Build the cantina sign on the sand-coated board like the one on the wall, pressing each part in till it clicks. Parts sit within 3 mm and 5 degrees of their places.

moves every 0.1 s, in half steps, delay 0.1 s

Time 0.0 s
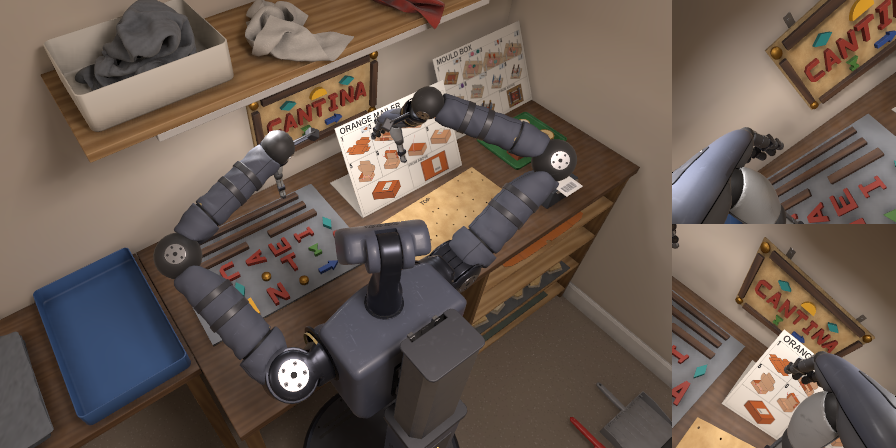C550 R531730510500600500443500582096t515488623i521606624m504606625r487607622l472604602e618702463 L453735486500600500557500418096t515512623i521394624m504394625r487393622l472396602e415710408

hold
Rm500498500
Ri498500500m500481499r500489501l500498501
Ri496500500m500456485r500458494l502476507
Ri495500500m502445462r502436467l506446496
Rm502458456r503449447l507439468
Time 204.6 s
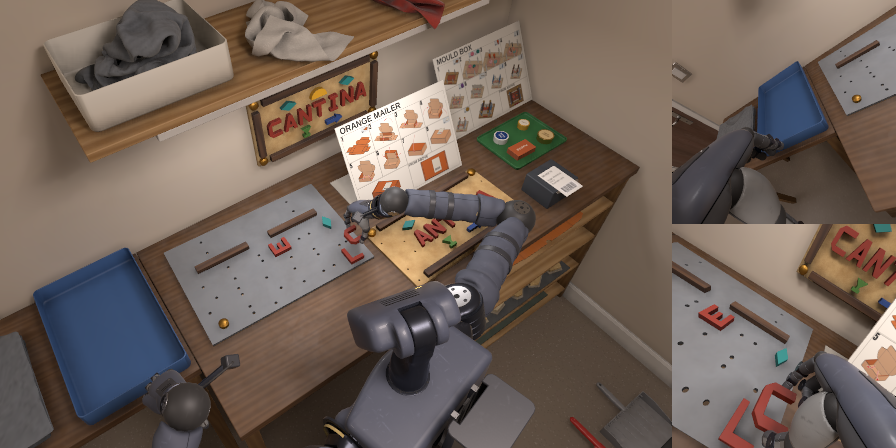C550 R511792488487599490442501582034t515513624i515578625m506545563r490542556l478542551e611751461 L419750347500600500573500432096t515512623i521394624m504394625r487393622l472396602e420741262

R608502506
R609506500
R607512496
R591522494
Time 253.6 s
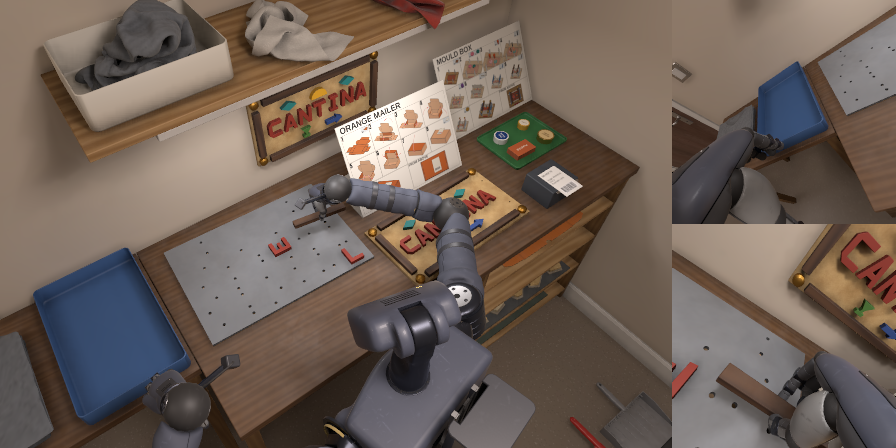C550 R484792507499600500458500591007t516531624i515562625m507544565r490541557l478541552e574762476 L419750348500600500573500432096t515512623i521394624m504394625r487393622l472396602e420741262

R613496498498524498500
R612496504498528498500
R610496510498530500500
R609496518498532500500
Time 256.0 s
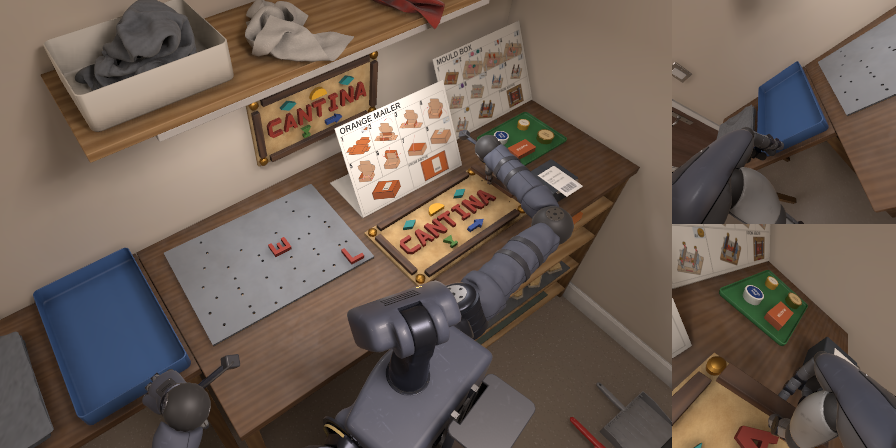C550 R621795542499600499579501561007t516531624i515562625m507545563r490542556l478541551e624742448 L419750347500600500573500432096t515512623i521394624m504394625r487393622l472396602e420741262

R512516503
hold
hold
hold
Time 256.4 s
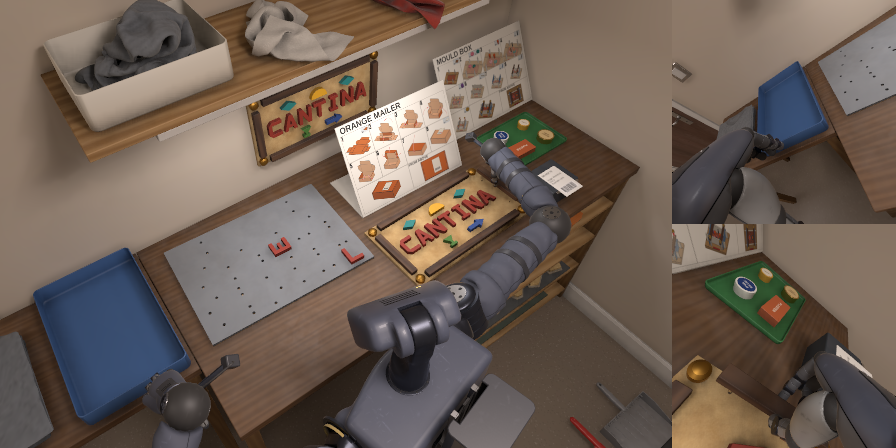C550 R625799543498600499581502559007t516531624i515562625m507545563r490542556l478541551e624743449 L419750348500600500573500432096t515512623i521394624m504394625r487393622l472396602e420741262

R496508498
R492516497
R494518497
R498516500
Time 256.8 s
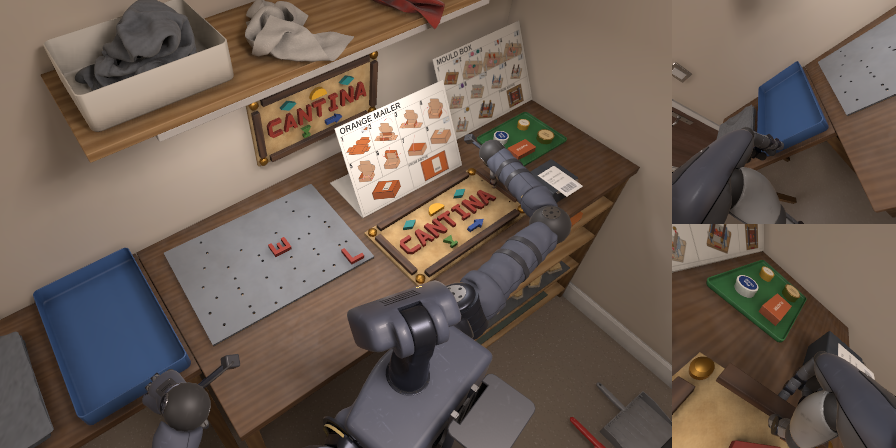C550 R624801542499600499581501559007t516531624i515562625m507545563r490542556l478541551e624743449 L419750347500600500573500432096t515512623i521394624m504394625r487393622l472396602e420741262

R502512500
R504510498
R502506498
R500506500
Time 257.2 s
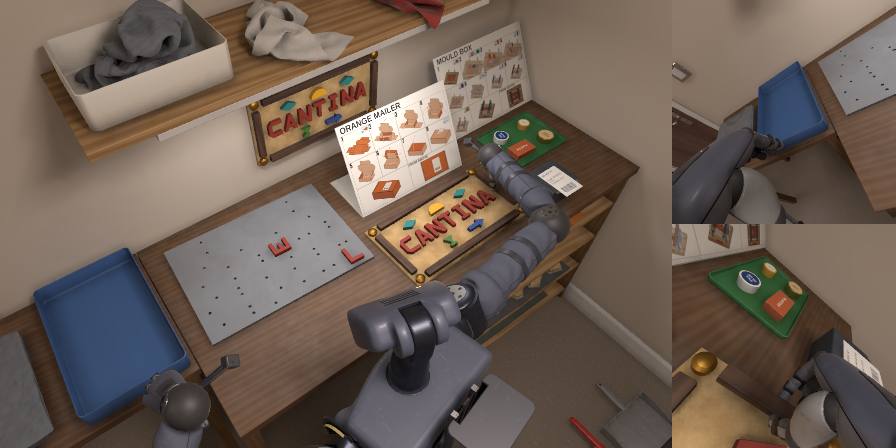C550 R625804542499600499581501559007t516531624i515562625m507545563r490542556l478541551e623743449 L419750348500600500573500432096t515512623i521394624m504394625r487393622l472396602e420741262

R500508500
R500510500
hold
hold
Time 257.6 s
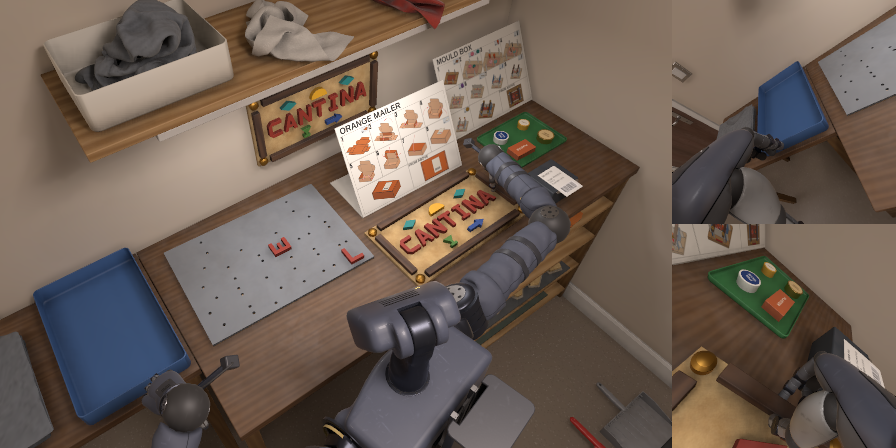C550 R625804542499600500581501559007t516531624i515562625m507545563r490542556l478541551e623743449 L419750347500600500573500432096t515512623i521394624m504394625r487393622l472396602e420741262

R502502500
R500496500
R502496500500498500500
R502498500500496500500
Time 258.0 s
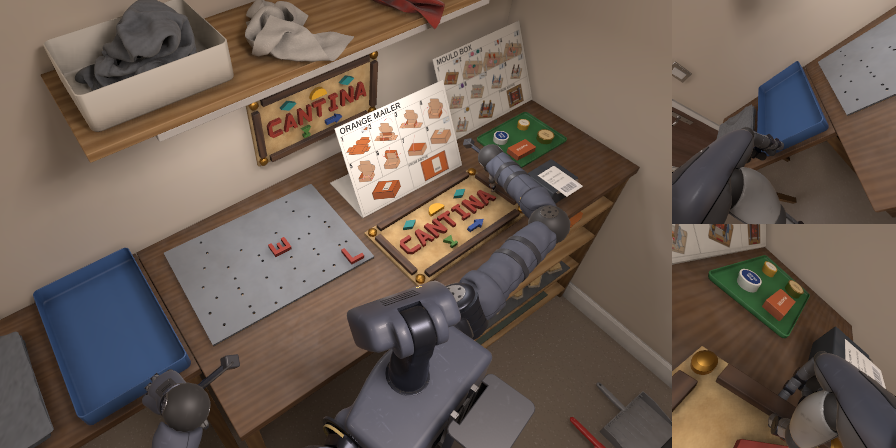C550 R624804542499600499581501559007t516531624i515562625m507545563r490542556l478541551e623743449 L419750347500600500573500432096t515512623i521394624m504394625r487393622l472396602e420741262

hold
R500502500
R500506500
R500506500
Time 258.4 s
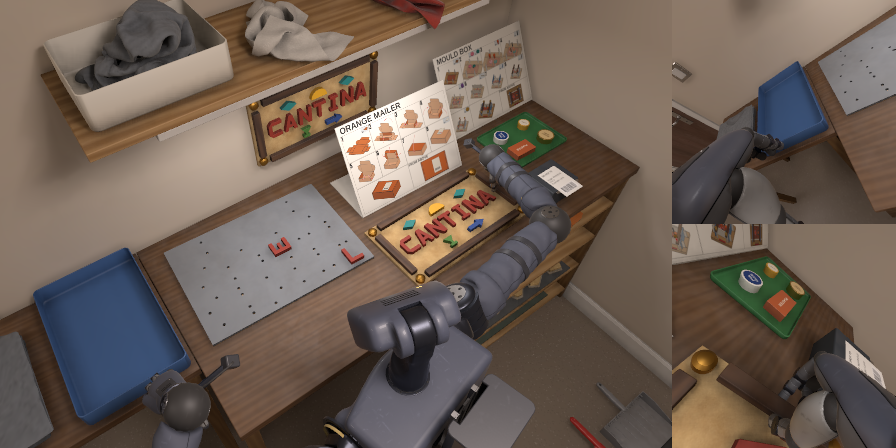C550 R625804542499600499580501560007t516531624i515562625m507545563r490542556l478541551e624743449 L419750347500600500573500432096t515512623i521394624m504394625r487393622l472396602e420741262

R500504500
hold
hold
R500500500t500509498i501491498
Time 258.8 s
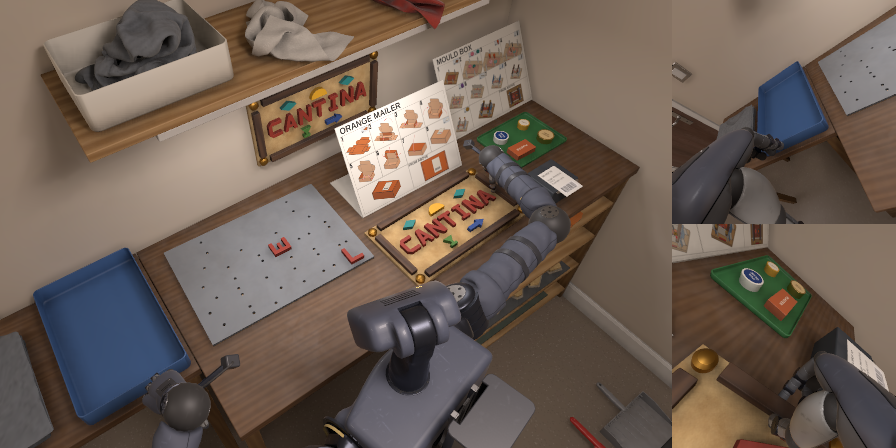C550 R625805542499600499580501560007t516531624i515562625m507545563r490542556l478541551e623743449 L419750347500600500573500432096t515512623i521394624m504394625r487393622l472396602e420741262

R500498500t501500500i500499500
Rt500498500i500501500
R500496500t500497500i500502500
R502486500495500506500i500502500
R502474500491500511500
